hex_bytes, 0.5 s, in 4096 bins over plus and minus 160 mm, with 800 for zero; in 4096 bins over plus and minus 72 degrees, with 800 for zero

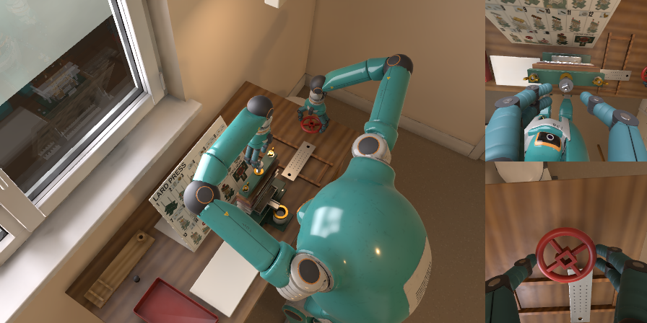R 274 1436 1127, 0 100 -1, 84 0 -54, 86, tips 0 -52 146, 12 51 147, -12 51 147. L 39 1150 772, 0 100 0, 53 0 85, 42, tips 0 30 146, 12 -29 147, -12 -29 147. Base. Camera 1511, -1 84 55, 100 1 0

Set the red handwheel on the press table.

86F80098B800800800700800800800800800800800800800800800800800800800AA3800800800800800800800800800800800800
